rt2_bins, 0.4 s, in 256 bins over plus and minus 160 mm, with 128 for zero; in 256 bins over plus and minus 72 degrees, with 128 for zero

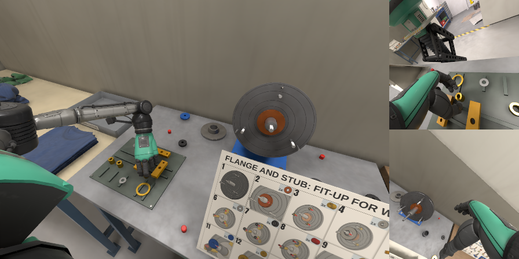R 474 -151 594, 0 0 -100, 100 0 0, 96, tips 15 -12 123, 21 106 124, 4 106 125, -13 107 122, -28 104 102. L 350 378 48, -6 7 -100, 77 64 0, 35, tips 15 -22 124, 23 -71 125, 6 -72 125, -10 -40 66, -21 -39 60. Base. Head 26 39. Camera 90 37 563, 68 33 -65, 43 -90 -1

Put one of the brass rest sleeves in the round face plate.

0 128 128 128 128 128 128 0 128 128 128 128 128 128 128 128 128 128 128 128 128 128 128 126 126 111 128 128 128 198 128 126 128 128 133 128 128 133 128 128 128 128 128 128 128 128 128 128 128 128
